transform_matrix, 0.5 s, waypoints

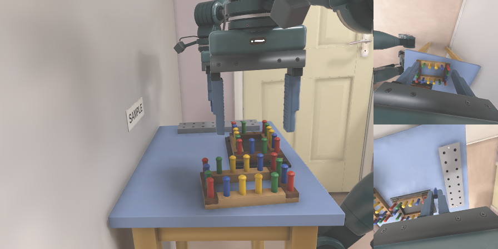R 452 -215 857, 1 0 -100, 0 -100 0, 11. L 399 168 891, 0 1 -100, 100 0 0, 80. Base. Camera 456 524 1001, 9 -95 -29, -99 -7 -7
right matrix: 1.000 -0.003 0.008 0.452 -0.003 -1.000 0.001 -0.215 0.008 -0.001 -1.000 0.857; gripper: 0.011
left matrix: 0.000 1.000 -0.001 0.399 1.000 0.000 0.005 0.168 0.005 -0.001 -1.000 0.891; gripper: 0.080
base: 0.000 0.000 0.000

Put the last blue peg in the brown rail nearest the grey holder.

right matrix: 1.000 0.002 -0.010 0.357 0.002 -1.000 -0.002 -0.164 -0.010 0.002 -1.000 0.849; gripper: 0.000
left matrix: 0.000 1.000 0.005 0.399 1.000 0.000 -0.008 0.168 -0.008 0.005 -1.000 0.891
